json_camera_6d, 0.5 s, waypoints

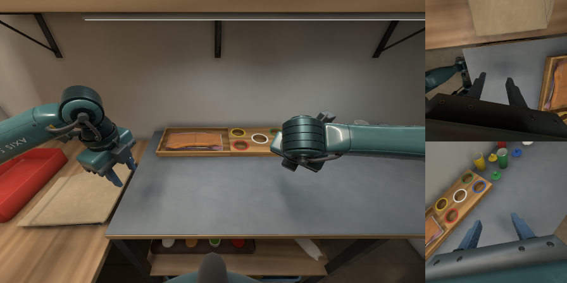R 232 47 469, 38 26 89, 78 42 -46, 65. L -235 88 444, 0 72 69, 33 -65 68, 44. Base. Head 0 38. Camera 480, 0 -79 -61
{"right": {"position": [0.232, 0.047, 0.469], "rotation": [0.489, -0.871, 0.041, 0.785, 0.419, -0.457], "gripper": 0.065}, "left": {"position": [-0.235, 0.088, 0.444], "rotation": [-0.944, -0.230, 0.236, 0.330, -0.653, 0.682], "gripper": 0.044}, "base": [0.000, 0.000, 0.000], "head": [-0.001, 0.662]}

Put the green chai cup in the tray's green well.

{"right": {"position": [0.245, 0.048, 0.466], "rotation": [0.436, -0.898, 0.056, 0.801, 0.359, -0.479], "gripper": 0.065}, "left": {"position": [-0.239, 0.091, 0.439], "rotation": [-0.937, -0.239, 0.255, 0.349, -0.639, 0.685], "gripper": 0.044}, "base": [0.000, 0.000, 0.000], "head": [0.000, 0.662]}
